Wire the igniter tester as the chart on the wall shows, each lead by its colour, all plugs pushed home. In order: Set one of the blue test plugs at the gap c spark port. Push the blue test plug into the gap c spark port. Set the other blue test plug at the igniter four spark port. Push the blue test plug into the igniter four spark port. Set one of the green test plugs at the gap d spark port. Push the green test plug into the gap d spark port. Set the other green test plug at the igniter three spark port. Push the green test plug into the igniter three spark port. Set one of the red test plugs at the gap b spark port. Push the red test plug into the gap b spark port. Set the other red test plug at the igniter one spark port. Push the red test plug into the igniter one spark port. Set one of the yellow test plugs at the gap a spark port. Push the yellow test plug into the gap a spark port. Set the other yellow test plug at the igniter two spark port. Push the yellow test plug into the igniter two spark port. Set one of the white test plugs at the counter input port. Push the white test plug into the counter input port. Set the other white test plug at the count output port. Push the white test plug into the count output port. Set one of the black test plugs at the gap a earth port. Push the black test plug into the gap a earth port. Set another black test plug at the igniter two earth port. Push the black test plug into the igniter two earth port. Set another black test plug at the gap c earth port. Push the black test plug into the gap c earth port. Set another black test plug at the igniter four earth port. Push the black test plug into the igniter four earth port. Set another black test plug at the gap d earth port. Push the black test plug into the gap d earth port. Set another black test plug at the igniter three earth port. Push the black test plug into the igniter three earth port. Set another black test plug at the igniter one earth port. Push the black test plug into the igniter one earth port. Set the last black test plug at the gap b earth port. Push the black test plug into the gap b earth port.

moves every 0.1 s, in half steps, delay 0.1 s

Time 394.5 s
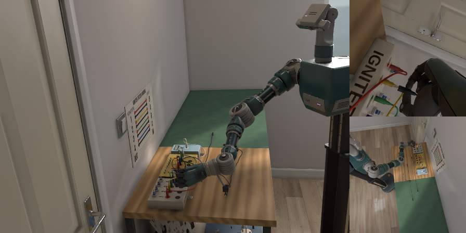C520 R483684569423531556440495420000t518535606i519555608m506545565r490542557l479541552e567641633

R504522500
R503518501
R502512499
R504510499
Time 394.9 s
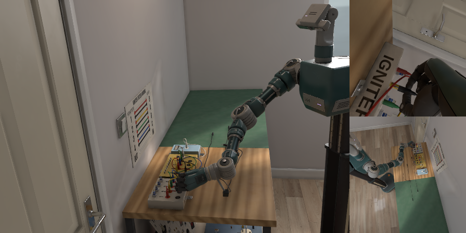C520 R483688569423531556440495420000t518535606i519555608m506545565r490542557l479541552e569643631

R504506499
hold
hold
Ri501495497m500500501r500500501
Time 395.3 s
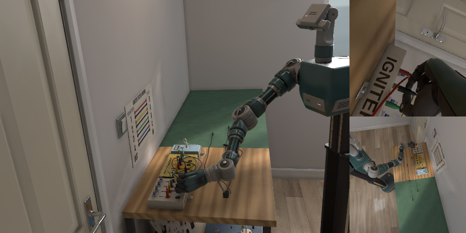C520 R483688569423530556440495420000t518535606i519555608m506545565r490542557l479541552e569643631

R502500499t501507497i501493495
R503502501499500498500t501508497i501492495m500500499r500501499
R503506501496500495500t501509496m500500498l500501499
R503508501496500495500i502492496r500501498
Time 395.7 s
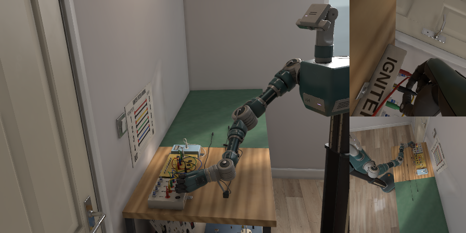C520 R483689569424533556440495420000t517535606i519555608m506545564r490543557l478541552e569643631

R503510501497500497500t502509496i502491495l500501499
R504510500499500496500t502511495i502489494
R504512500499500496500t503513494i502487492
Rt504514492i502485490
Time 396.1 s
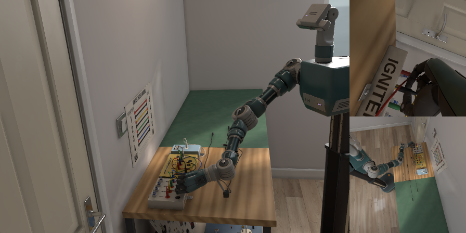C520 R483690569424535555440495420000t517536606i521555608m506545563r490543556l478542551e569643631

Rt503516490i502483489m500500499
Rt504518489i504482488
hold
Ri504483488
